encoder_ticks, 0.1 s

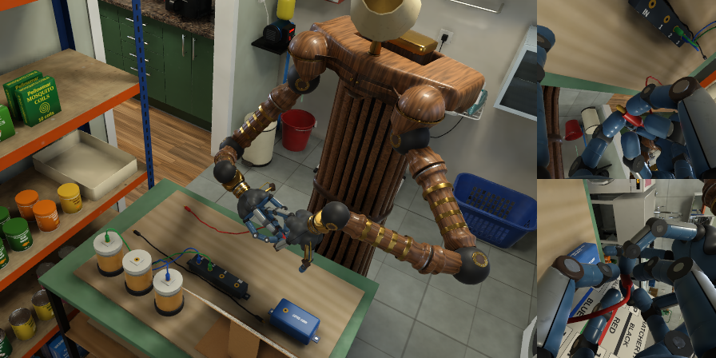R joints 52 34 -80 121 86 -67 3, 518 109 268, -7 93 -35, 69 30 66, 30, tips 0 -25 178, 25 0 177, 0 25 178, -25 0 177. L joints 69 70 -90 131 89 -72 -116, 517 128 250, 3 -56 -83, 100 6 0, 8, tips 0 13 162, 115 0 177, 0 -14 161, -116 0 177. Torso joints 440. Base. Camera 1339 731 1364, -58 -50 -65, -71 69 11
2644,2431,1135,3421,3026,1280,2083,30,0,-25,178,25,0,177,0,25,178,-25,0,177,2830,2845,1023,3542,3065,1226,725,8,0,13,162,115,0,177,0,-14,161,-116,0,177,440,0,0,2048

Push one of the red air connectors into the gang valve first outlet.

2645,2429,1133,3424,3021,1282,2086,20,0,-24,178,24,0,177,0,23,178,-24,0,177,2830,2845,1023,3542,3065,1226,724,0,0,7,157,115,0,177,0,-4,154,-115,0,177,440,0,0,2048
